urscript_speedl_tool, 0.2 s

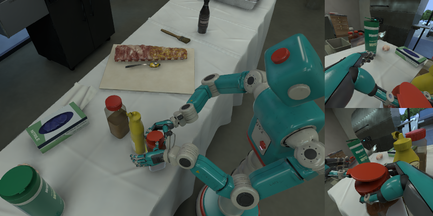R -23 758 462, -37 27 -89, -92 0 39, 60, tips 10 -6 81, 14 66 83, 3 62 83, -8 59 80, -18 69 67. L -57 728 405, -49 52 70, 82 0 57, 63, tips 10 19 75, 14 -80 75, 3 -81 76, -8 -81 74, -19 -79 60. Camera 949, 0 78 63, 100 -1 0

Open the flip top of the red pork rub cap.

speedl(in_tool([-0.003, 0.001, 0.001, 0.00, 0.00, 0.00]), a=5) # right
rq_move(24) # right
set_thumb([0.007, -0.151, 0.007]) # right
set_index([-0.001, 0.096, -0.010]) # right
set_middle([-0.001, 0.048, 0.003]) # right
set_ring([-0.001, 0.017, 0.000]) # right
set_little([0.000, 0.005, -0.002]) # right
speedl(in_tool([0.080, 0.020, 0.023, 0.00, -0.19, 0.01]), a=5) # left
rq_move(0) # left
set_thumb([0.000, 0.000, 0.000]) # left
set_index([0.000, 0.000, 0.000]) # left
set_middle([0.000, 0.000, 0.000]) # left
set_ring([0.000, 0.000, 0.000]) # left
set_little([0.000, 0.000, 0.000]) # left
